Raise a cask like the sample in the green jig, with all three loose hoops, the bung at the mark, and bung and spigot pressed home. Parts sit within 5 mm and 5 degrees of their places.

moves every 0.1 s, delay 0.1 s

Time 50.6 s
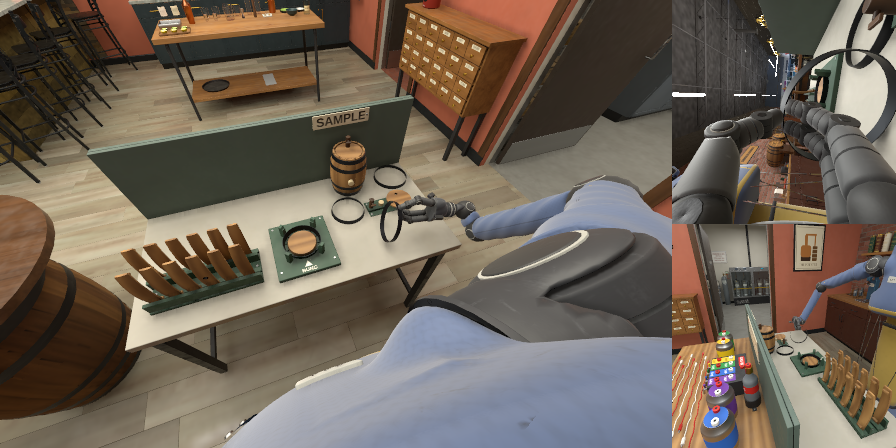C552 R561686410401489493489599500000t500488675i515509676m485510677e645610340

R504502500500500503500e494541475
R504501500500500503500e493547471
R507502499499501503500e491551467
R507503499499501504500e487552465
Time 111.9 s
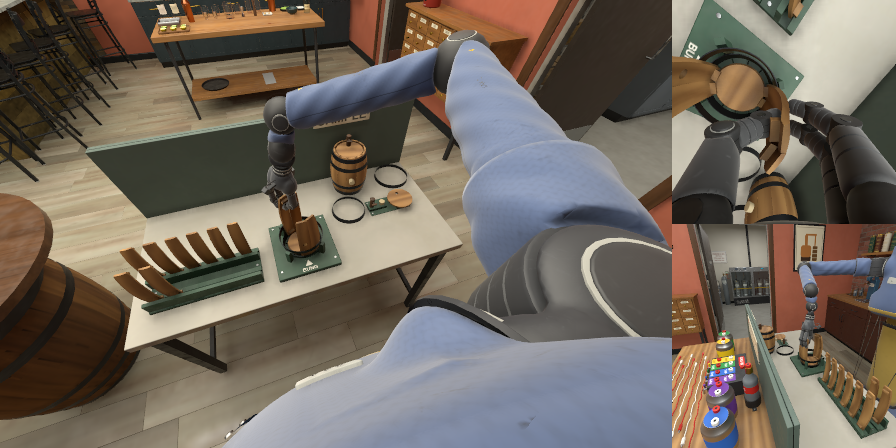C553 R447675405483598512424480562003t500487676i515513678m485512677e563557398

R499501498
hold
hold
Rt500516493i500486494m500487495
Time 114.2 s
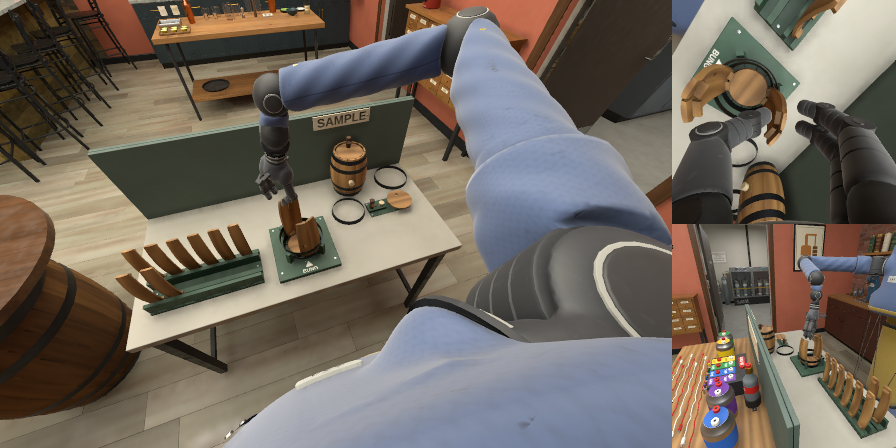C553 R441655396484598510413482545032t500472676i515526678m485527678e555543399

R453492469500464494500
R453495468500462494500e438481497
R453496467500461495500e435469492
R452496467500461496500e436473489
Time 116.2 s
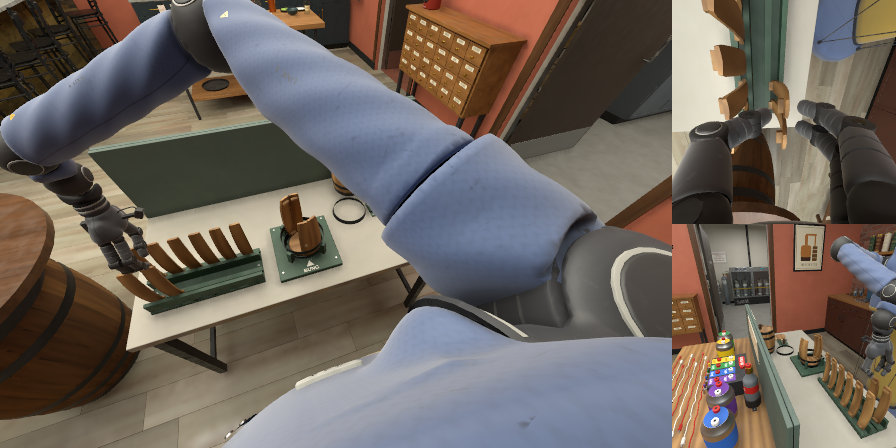C552 R355659338506598484532483407032t500472676i515527678m485527678e452531362

hold
hold
hold
R501509496
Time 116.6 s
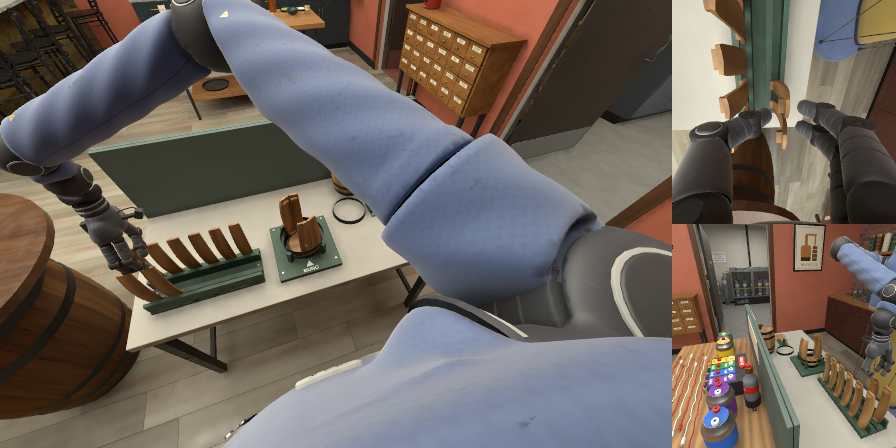C553 R355659338506599484532483407032t500472676i515527678m485527678e452531362

R502519495500501500500
R502526494
R502528494
R502526493501500500500
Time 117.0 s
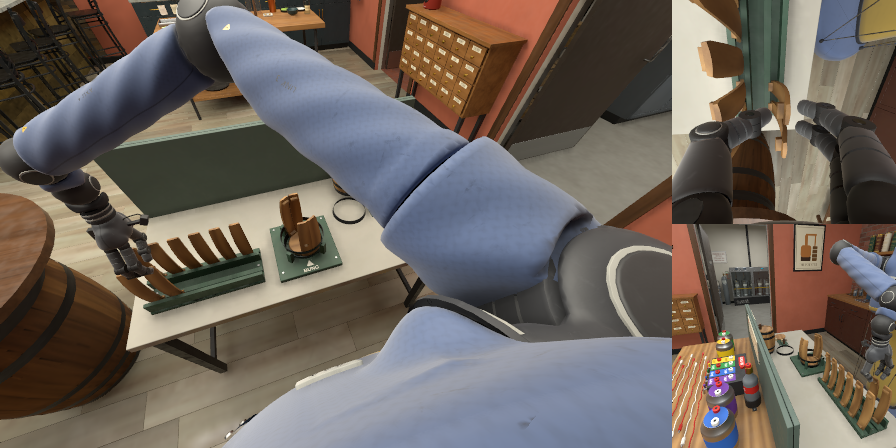C553 R356668337506598483531482407032t500472676i515527678m485527678e451538362

R503524492t500503500i500496500m500496500
R503518492t500511500i500489500m500489500
R503513492t500505499i500496499m500496499
R501506495t500501500i500498500m500498500
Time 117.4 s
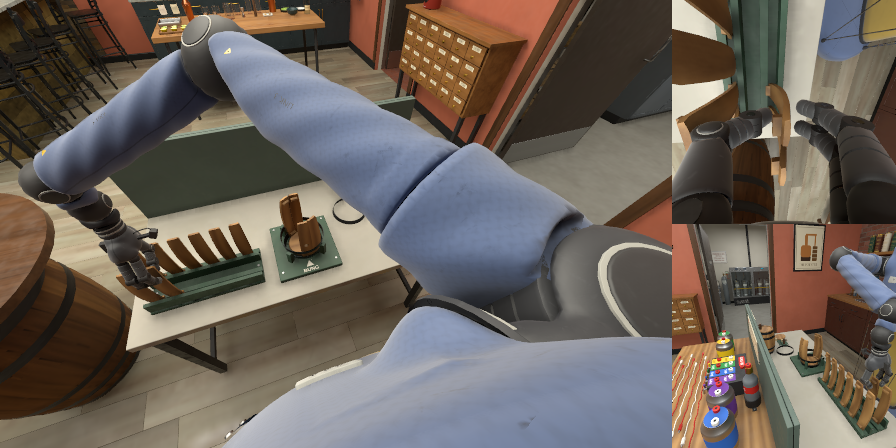C553 R357678334506599484531483407021t500478676i515521678m485521678e450544362

Rt500502500i500499500m500499500
R500499499t500510497i500492498m500492498
Rt500502500i500498500m500498500
Rt500503501i500496501m500496501
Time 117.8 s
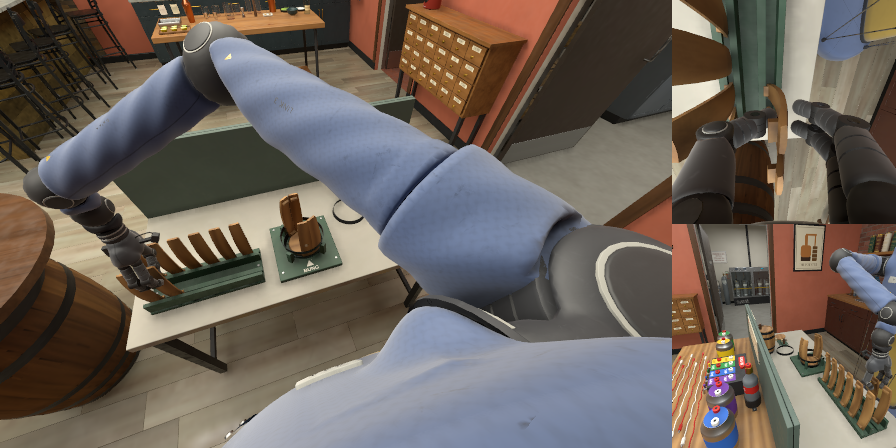C553 R357679333506599484531483407011t500483675i515517677m485517677e450545362

Rt500500502i500498501m500498501
Rt500503501i500496501
Rt500504500i500495500m500495500
Rt500505500i500495500m500495500
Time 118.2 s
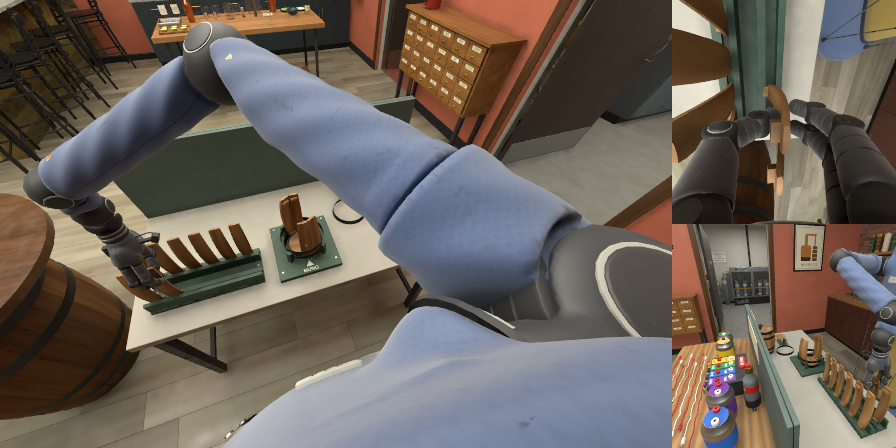C553 R357679333506599484531483407008t500484677i515515678m485515678e450545362

Rt500500499i500499500m500499500
Rt500509496i500493497m500494497
Rt500517491i500486493m500488494
Rt500524488i500481491m500483492
Ri500482492
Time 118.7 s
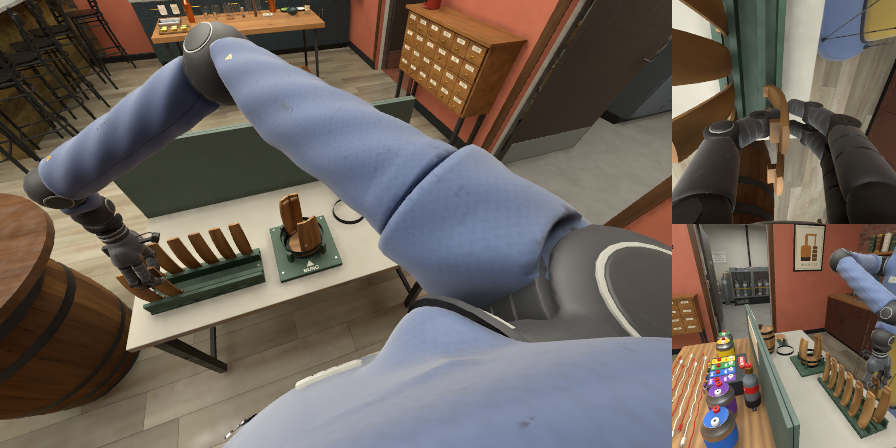C553 R357679333506599484531483407004t500486676i515512678m485513677e450545362

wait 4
R501498499
hold
hold
hold
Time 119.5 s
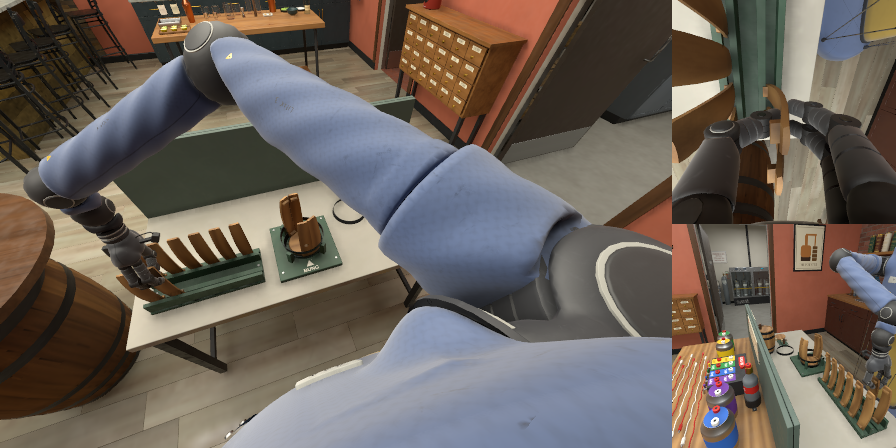C553 R357679333506599484531483407003t500487676i515512678m485513677e450545362

R500488499
R500475500499500500500
R501460500e505475501
R505453501e508469502
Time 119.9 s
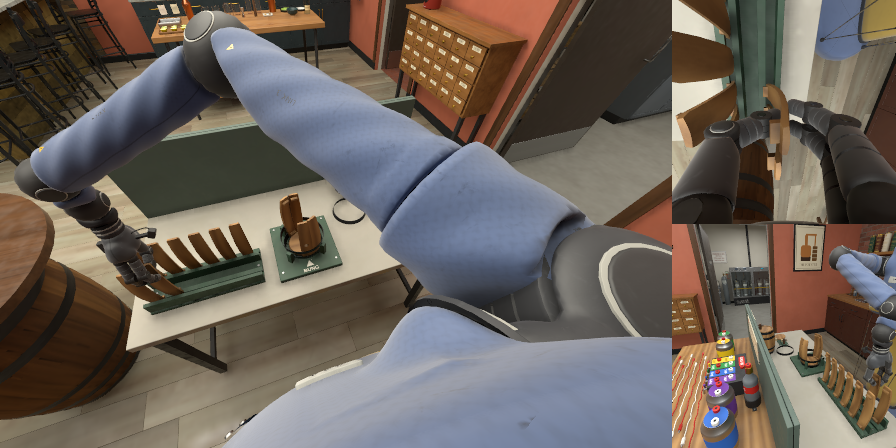C553 R357670333505598483531482407003t500487676i515512678m485513677e452538363

R519457507e518471510
R534468513499499499500e530478520
R545481518498496499500e537485525
R550491520498493499500e538487524
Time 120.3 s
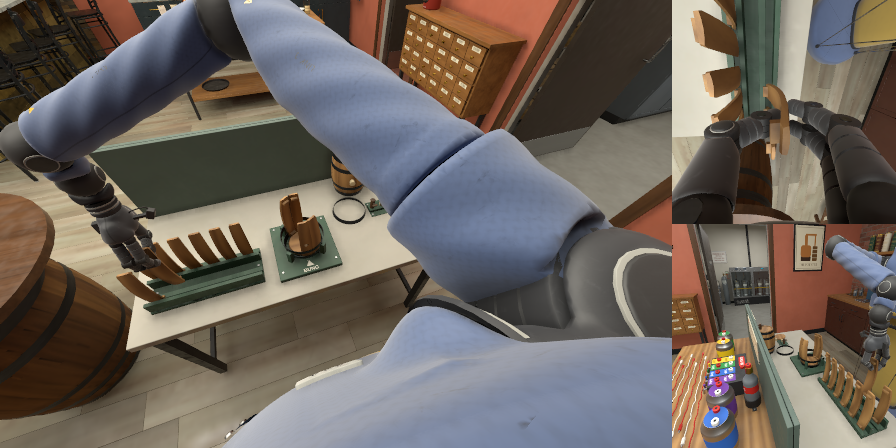C552 R369656339506598483534482408003t500487676i515512678m485513677e464527371

R553497520499490499500
R552498520500488499500
R553499519500487499500
R553500519499487499500e537488516
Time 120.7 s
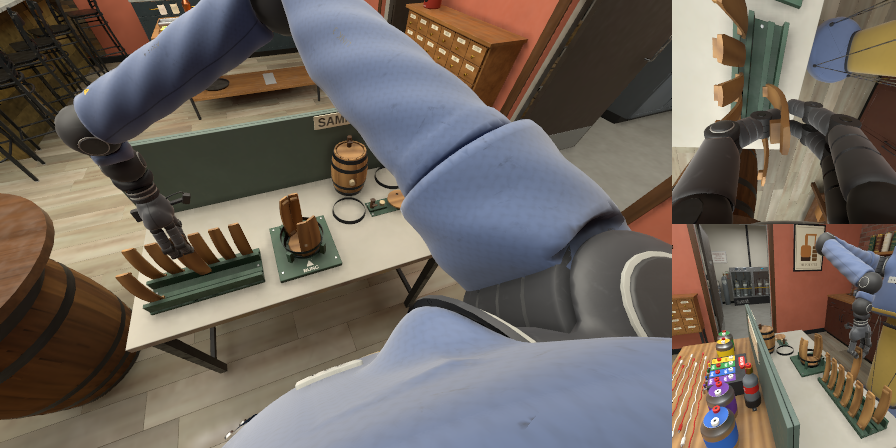C553 R392655347509598484548481414003t500487676i515512678m485513677e481521380

R552499520500487499500e536487514
R551499520500488499500e535487512
R550499522500488500500e536488511
R549499525500488500500e536489510
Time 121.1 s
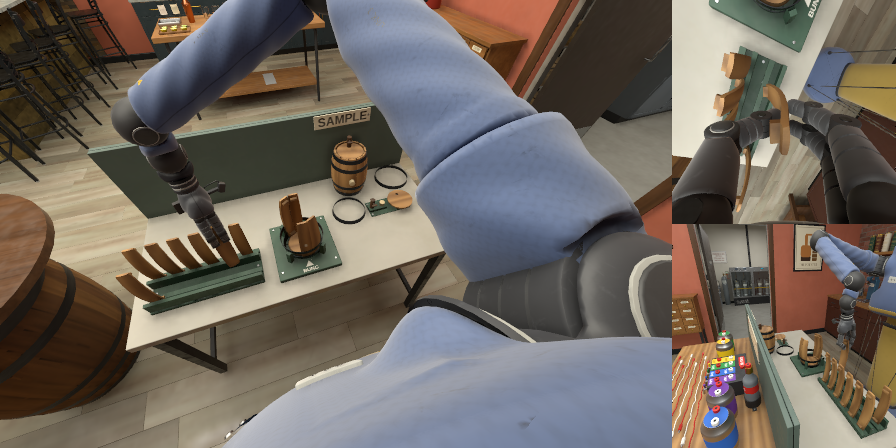C553 R413655357511598485563481425003t500487676i515512678m485513677e497515385

R547498529500487499500e534489508
R545498531500487499500e532490506
R544499532500488499500e533494507
R543498533500488499500e540507512
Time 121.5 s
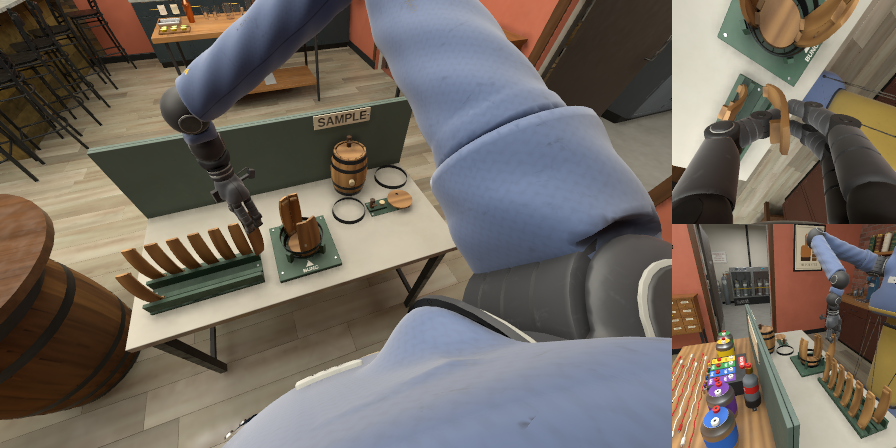C553 R433655370514598488576481438003t500487676i515512678m485513677e513510389

R544499532500488499500e542511512
R545500532500488500500e543515511
R545498532501487500500e543509508
R545498530501487500500e539502504
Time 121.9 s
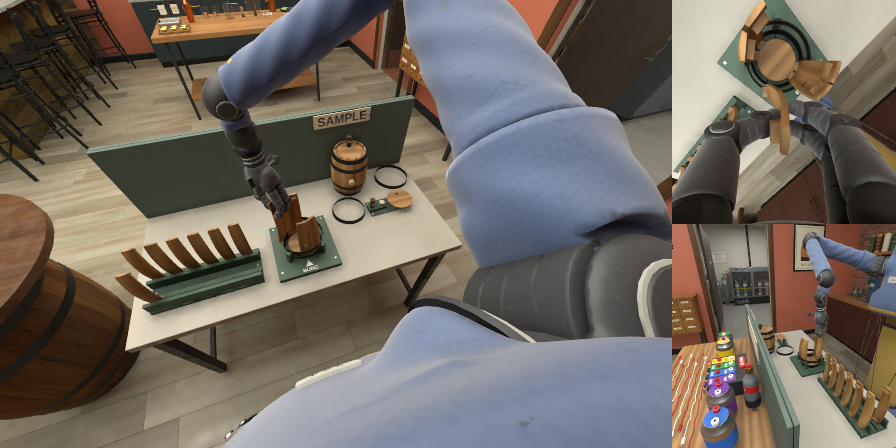C553 R452655385516598490586481453003t500487676i515512678m485513677e532514393

R545498528501488499500e535496501
R546498525501488499500e535496500
R548499517500487500500e544505501
R549498507500487500500e549512501
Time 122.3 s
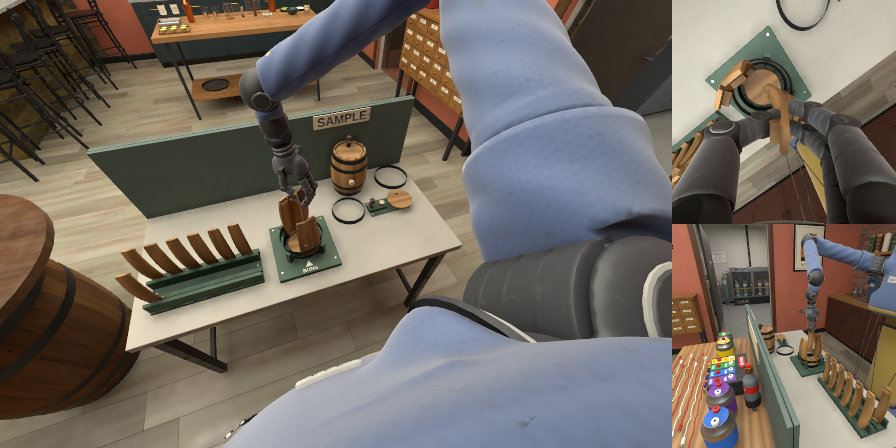C553 R472655396518598493593481470003t500487676i515512678m485513677e550514393

R542498498501490499500
R529498493501493499500
R513498493
hold
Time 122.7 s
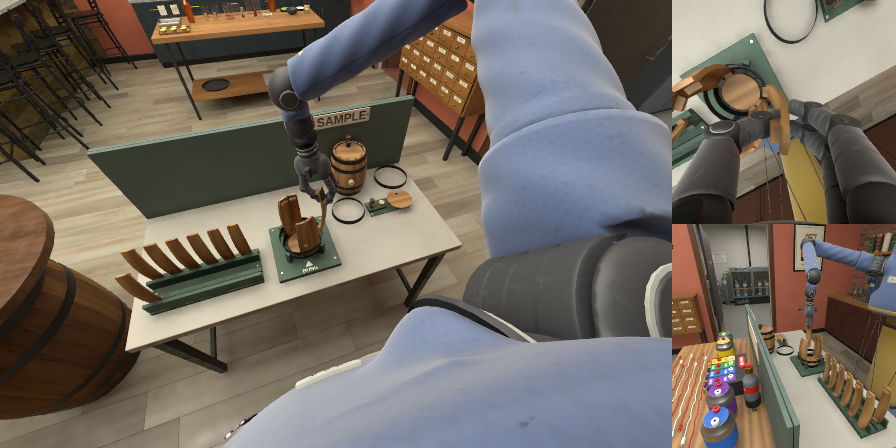C553 R485655395518598496596481480003t500487676i515512678m485513677e562515393

R498499498
hold
hold
R501498498
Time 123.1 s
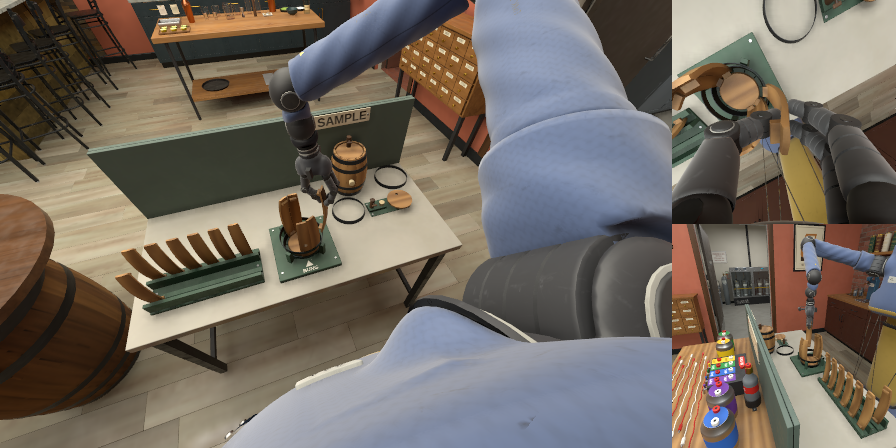C553 R486656395519598496596481480003t500487676i515512678m485513677e562515393

hold
hold
hold
hold
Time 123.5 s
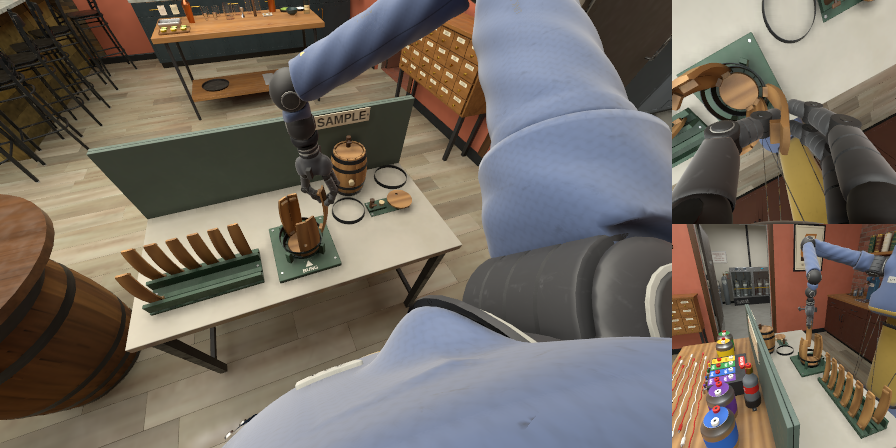C553 R485655395519598496596481480003t500487676i515512678m485513677e562515393

hold
hold
R499498498t500521490m500483492
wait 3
R493501493500500499500
